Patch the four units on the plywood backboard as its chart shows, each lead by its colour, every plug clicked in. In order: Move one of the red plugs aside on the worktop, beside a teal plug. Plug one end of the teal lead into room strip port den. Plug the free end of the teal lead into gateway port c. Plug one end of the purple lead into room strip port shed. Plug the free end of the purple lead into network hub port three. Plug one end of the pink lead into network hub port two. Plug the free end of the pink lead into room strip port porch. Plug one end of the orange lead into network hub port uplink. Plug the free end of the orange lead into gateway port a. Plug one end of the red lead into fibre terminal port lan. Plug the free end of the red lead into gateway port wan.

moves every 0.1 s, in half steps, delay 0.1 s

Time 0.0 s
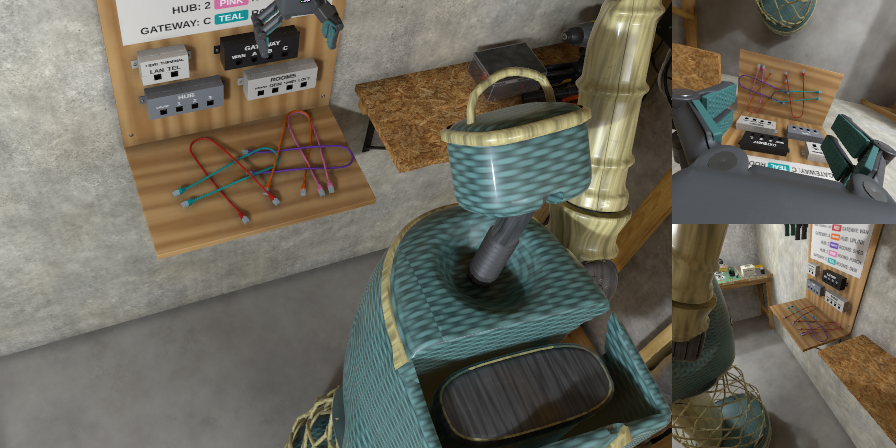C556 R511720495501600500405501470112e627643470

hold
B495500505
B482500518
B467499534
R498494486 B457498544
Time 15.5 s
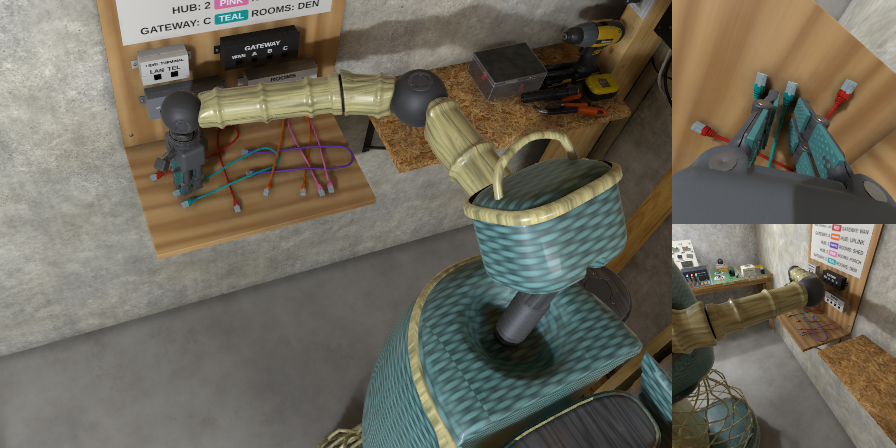C556 R457834499500600500440500580023e576756504

R500514500
hold
R499504499500500500477
hold
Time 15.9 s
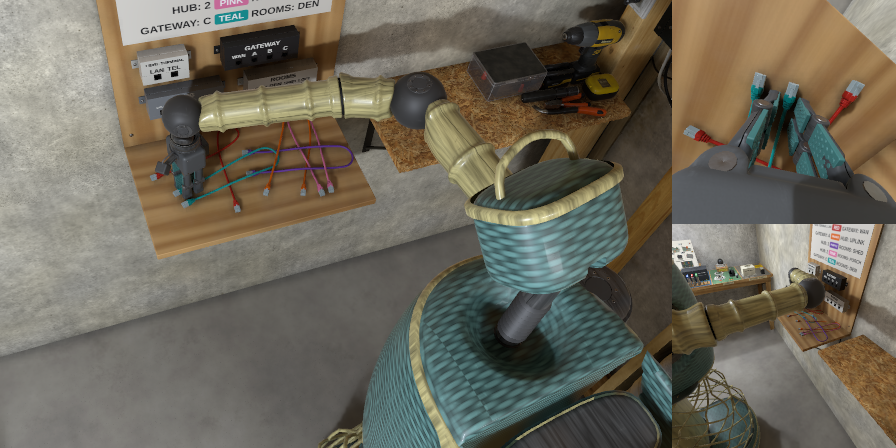C556 R458836499500600500440500580023e576757504

hold
hold
hold
hold
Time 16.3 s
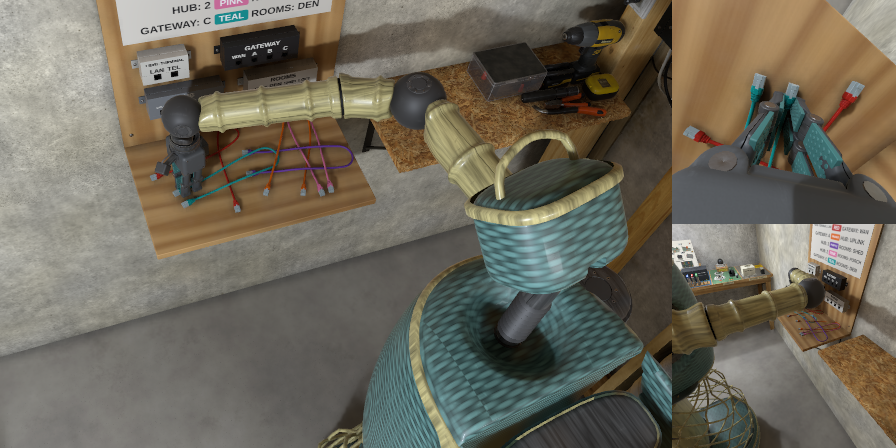C556 R457837499500600500440500580012e576757504

hold
R494486481501506501500
R488466462504516502500
R492446446508526503500
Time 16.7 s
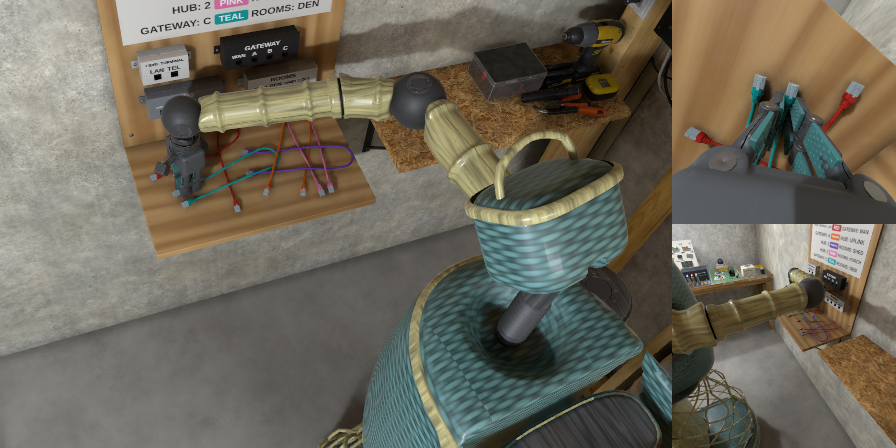C556 R457836498500600500441500581012e576756504

R503436441510534505500
R537442454509538508500
R570454473508540509500e562458530
R589466485507538507500e577468535
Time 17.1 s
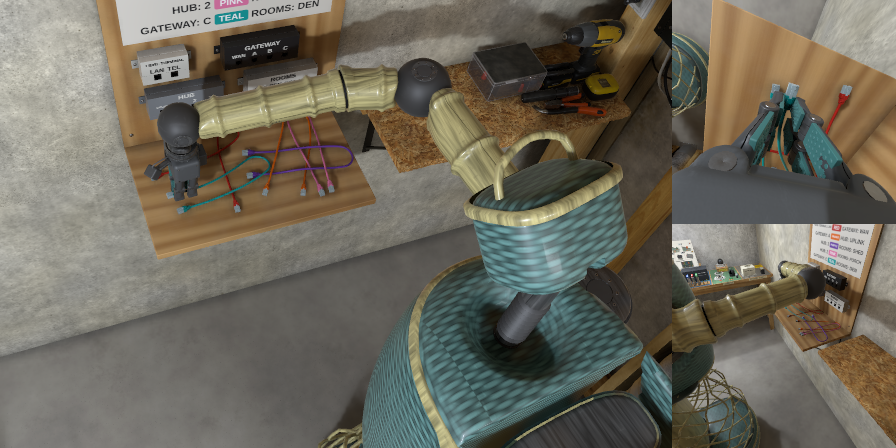C556 R459824486497600508462491592012e577746504

R595472493507538507500
R595474501507538507500
R593478508507538507500
R591482526507538510500
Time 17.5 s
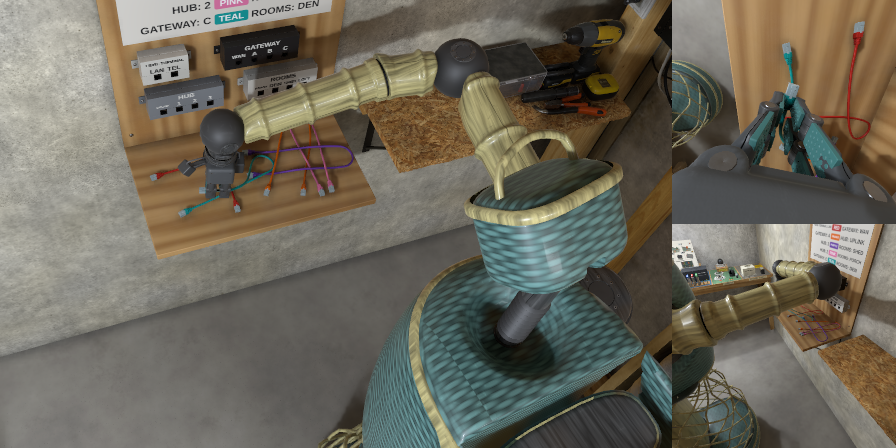C556 R478817484493599516491484598012e595738511

R587486543507538510500e591486523
R579490558507538510500e591492521
R570496569505536512500e584498516
R565498573506536513500e586504515
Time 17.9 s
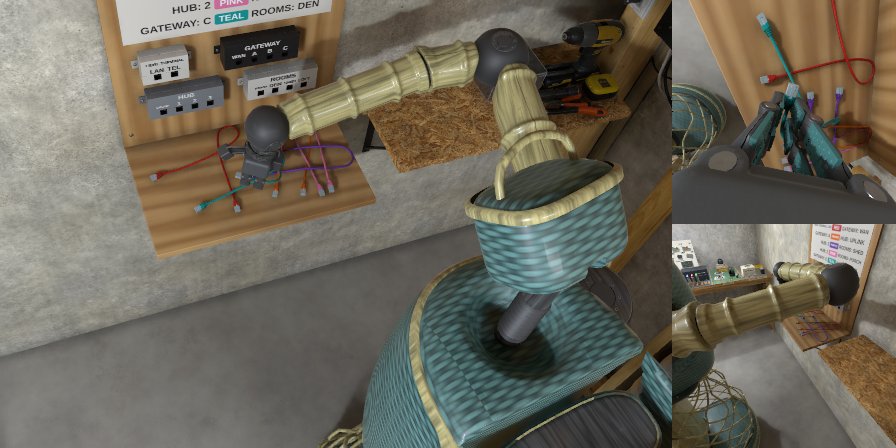C556 R497814492490597523520479596012e615734516

R562498576508536515500
R552502582509542519500
R536506591510548523500
R514514600513554529500
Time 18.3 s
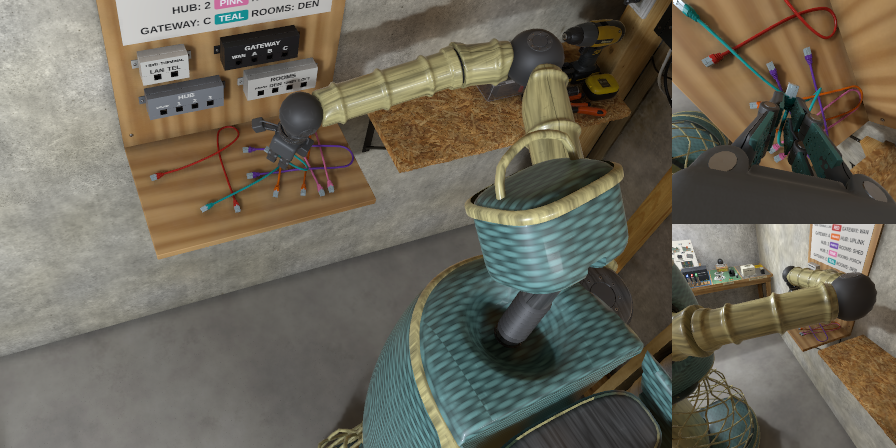C556 R510814509486594532549479584012e633735518

R496520603515556535500e524540506
R486520598514552536500e512544505
R481518587512546535500e504542504
R481508568510536529500e497532503
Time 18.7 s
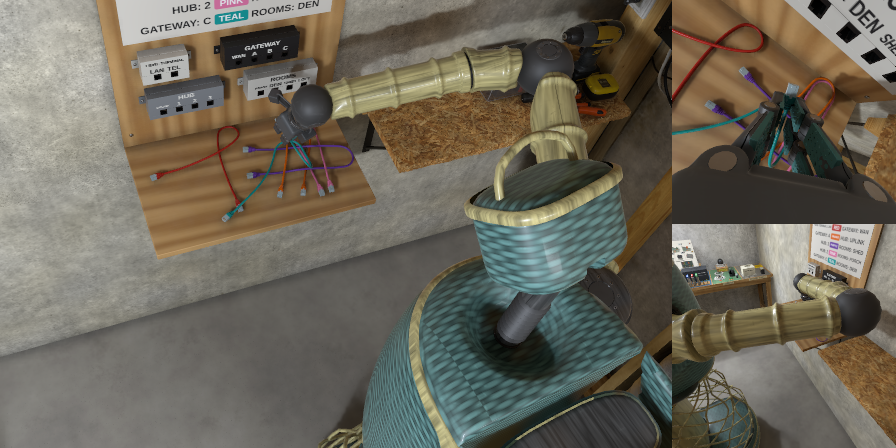C556 R511817531481586547582488555012e639742519

R483504550507526520500e494526503
R489500526504512510500e499514501
R494500508501504504500
hold
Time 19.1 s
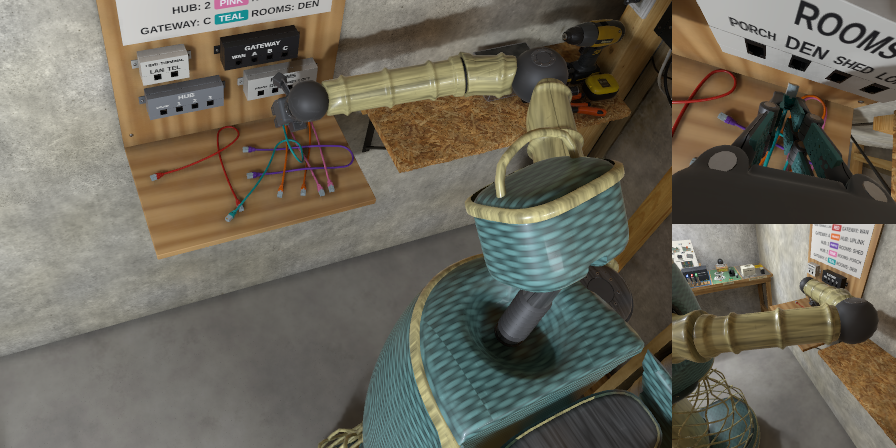C556 R508819542478581555593500537012e639747520

hold
hold
hold
R499498499
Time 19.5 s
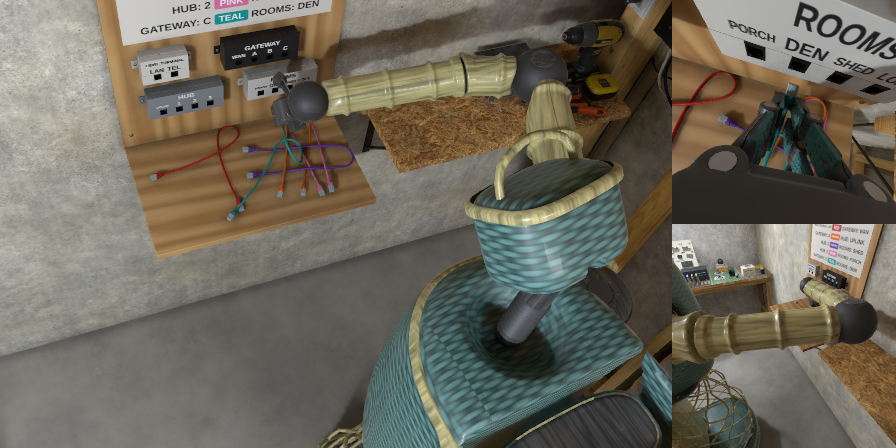C556 R508819542478581555593500537012e639748520

R497498497
hold
hold
hold
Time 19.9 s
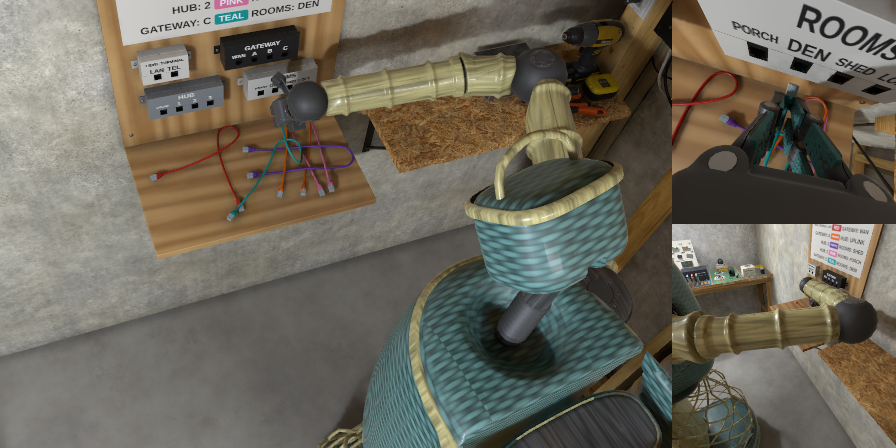C556 R508819542478581555593500537012e638748520

R492494512
R485488522504498502500
R488486513517498507500
R497492503532500512500
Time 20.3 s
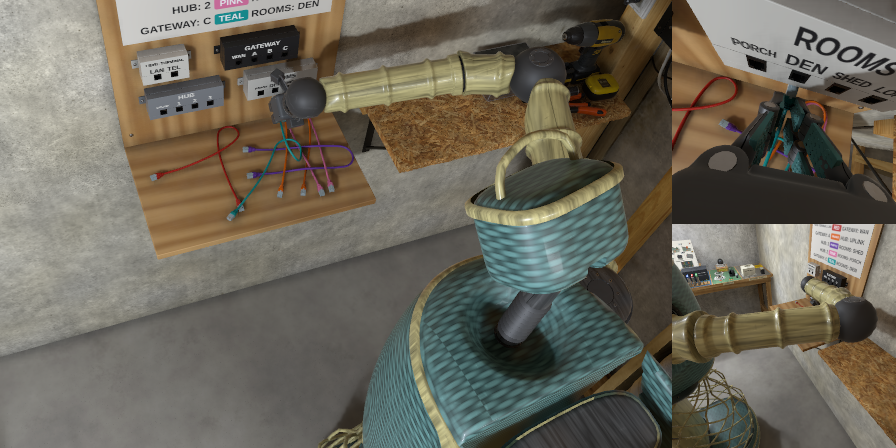C556 R506817544477580556593500537012e637747520

R501496499542500516500
R501494499543500518500
R500492497544500519500
R500492497546500521500
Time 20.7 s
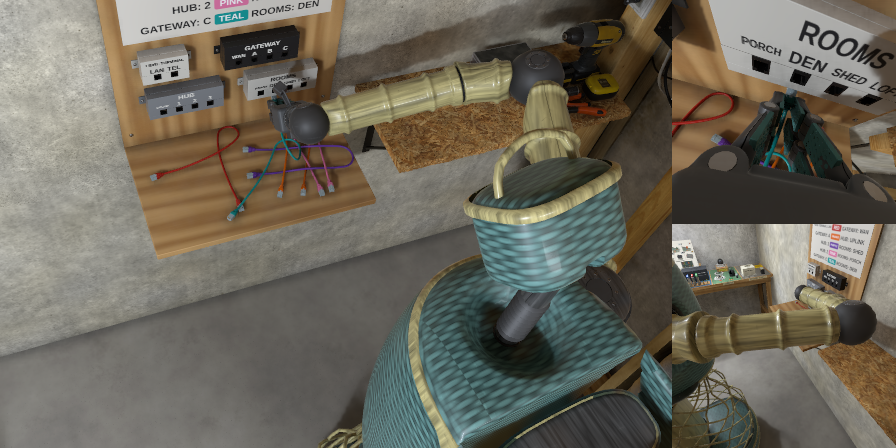C556 R506818545471563572593500538012e638750520

R500490497546500521500
R502490496543500518500
R500488494537500515500
R500486494533500513500
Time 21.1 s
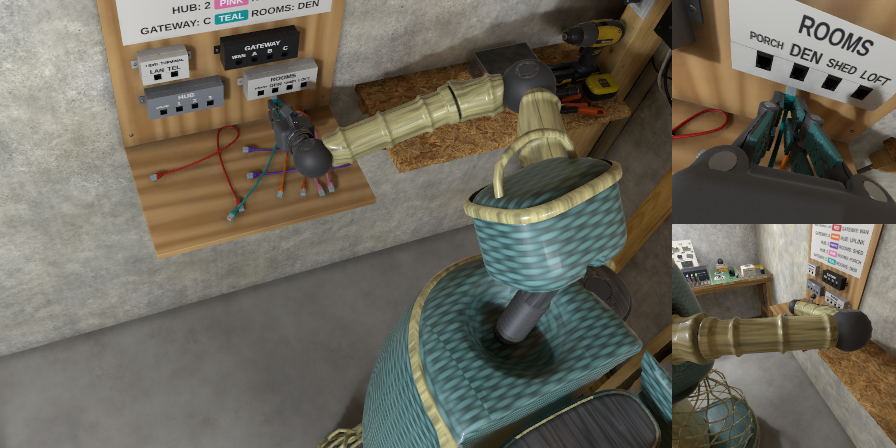C556 R506819546464534587593500538012e636757520

R500484497530500513500
R500484497526500511500
R500484497518502508500
hold
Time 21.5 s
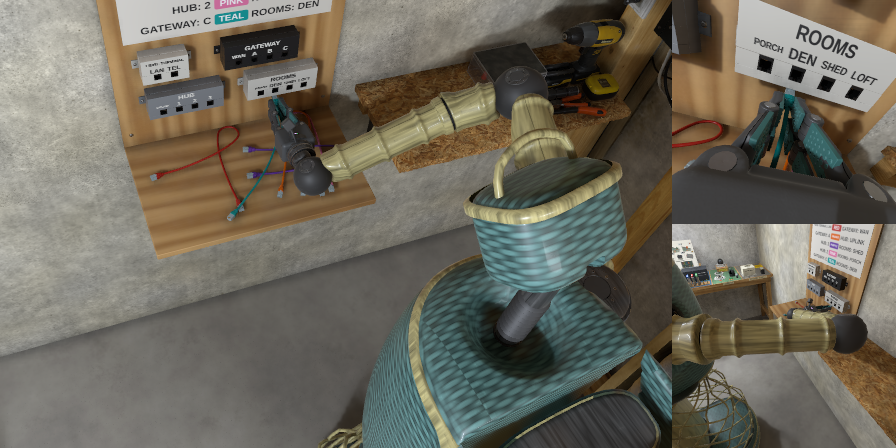C556 R506819546462512592592500538012e633762520

R500494494505500503500
R503502489
R508508479
R511512474
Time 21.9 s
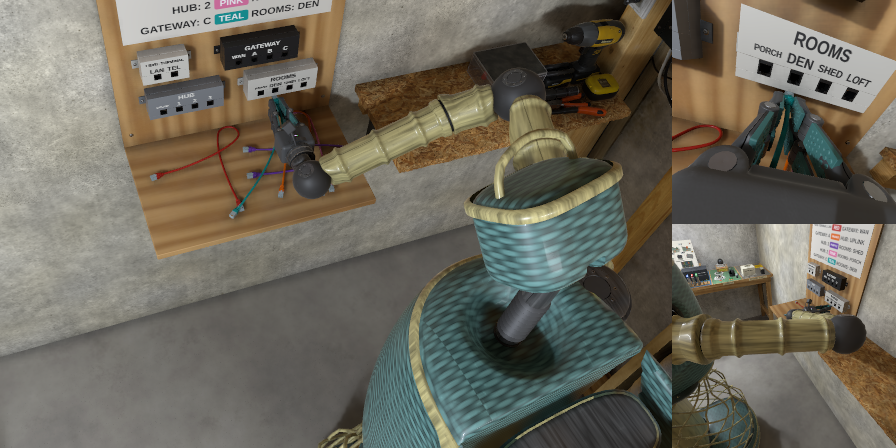C556 R506818545463506593593500537012e633763520

R507510483
hold
hold
R500500500
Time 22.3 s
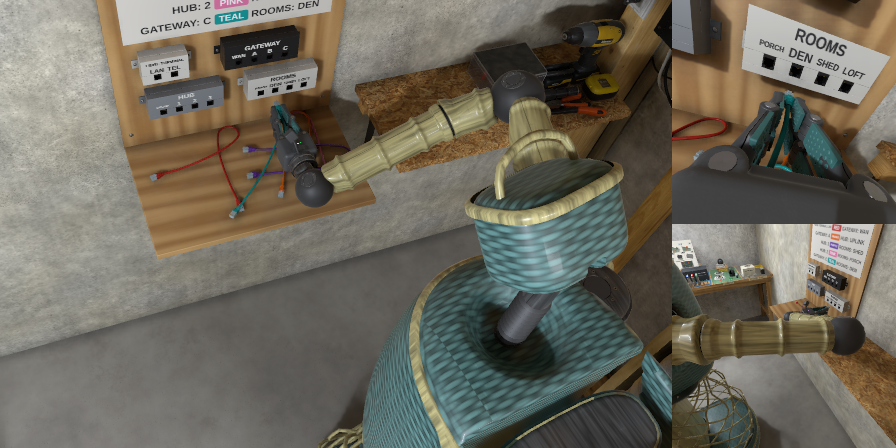C556 R507820541462505593593500538012e633764519

hold
hold
R501500501
hold
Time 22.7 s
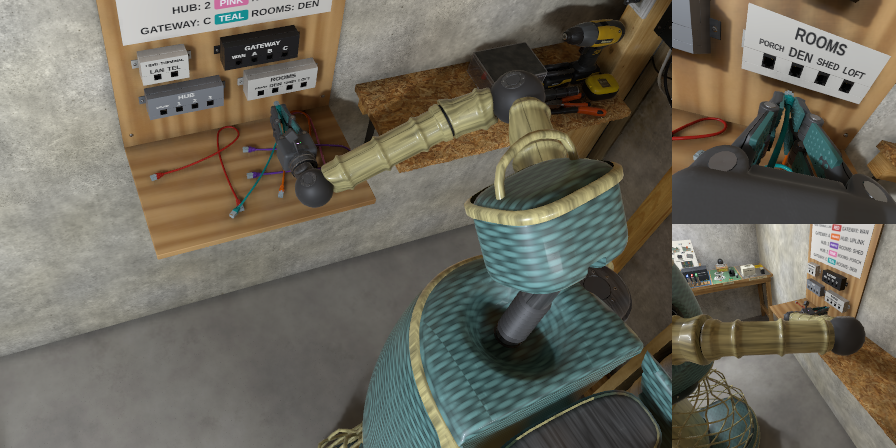C556 R507820541463506593593500538012e633764520

hold
hold
R503500489510498481500
R508498479519496459500
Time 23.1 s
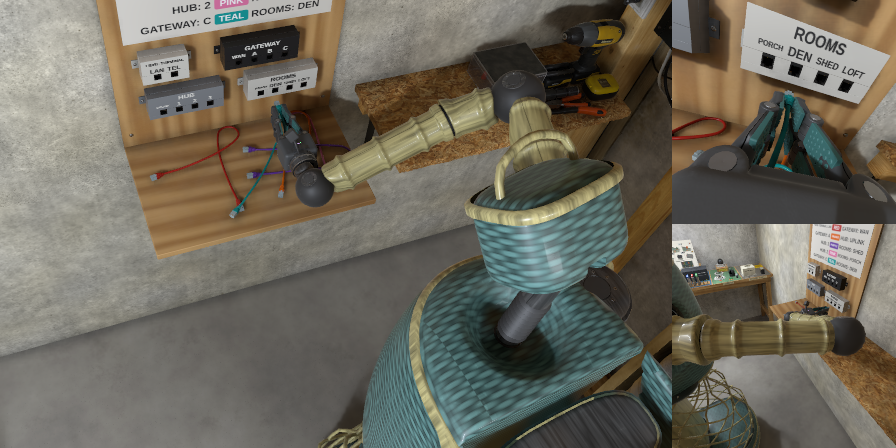C556 R508820541463506593593500537012e633764520

R508494476529494439500
R507488481535494425500
R503482489537494419500
R502480496539496417500
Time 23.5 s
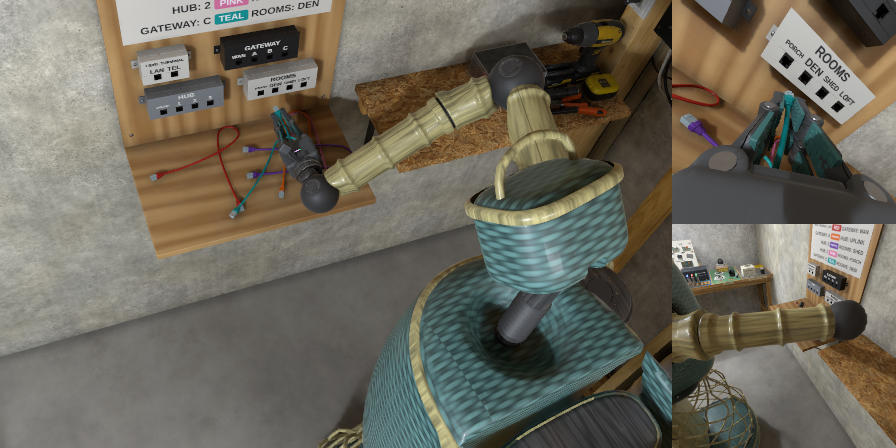C556 R509819537460503592581454537012e627751519

R499478499540496419500
R499478499541496417500
R499478499541496417500
R500478497541498417500
